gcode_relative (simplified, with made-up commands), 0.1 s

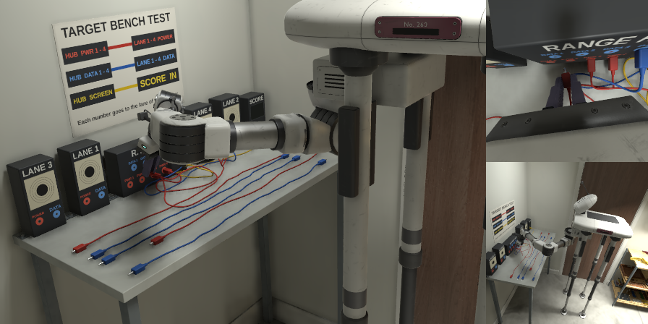R 785 110 922, 43 7 -90, 13 -99 -1, 15. Base. Camera -333 999 1450, 61 -71 -35, -77 -63 -7

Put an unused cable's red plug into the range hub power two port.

G91 G1 X-1.1 Y0.1 Z-7.2 A0.1 B-0.2 C-1.7 S0.0
